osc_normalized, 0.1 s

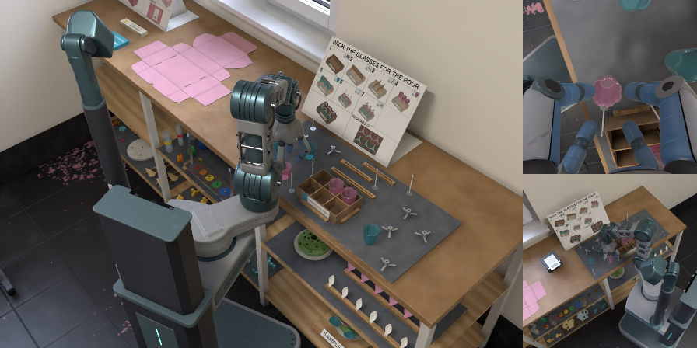R 443 -59 112, 0 -1 -100, 19 -98 1, 57, tips 0 -38 158, 38 0 157, 0 38 157, -38 0 158. Base. Camera -783 -666 1385, 62 35 -70, 46 -89 -4

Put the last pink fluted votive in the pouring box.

[-0.005, 0.005, -0.009, 0.000, 0.000, 0.000, 0.29, 0.000, 0.000, 0.000, 0.000, 0.000, 0.000, 0.000, 0.000, 0.000, 0.000, 0.000, 0.000, 0.000, 0.000, 0.000]
